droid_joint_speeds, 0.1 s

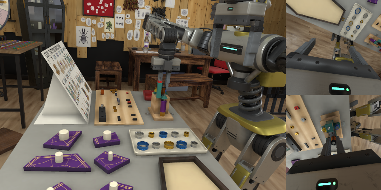R joints 109 45 -104 133 -80 81 6, 306 -137 131, 0 0 -100, -98 19 0, 17. L joints 132 60 -95 114 123 -110 59, 328 252 319, 0 0 -100, 0 -100 0, 110. Torso joints 399. Base. Camera 728 706 383, -35 -89 -30, -94 35 7

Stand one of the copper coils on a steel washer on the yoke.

[0.00, 0.00, 0.00, 0.00, 0.00, 0.00, 0.00, 0.71, 0.00, 0.00, 0.00, 0.00, 0.00, 0.00, 0.00, 0.00, 0.000, 0.000, 0.000, 0.00]
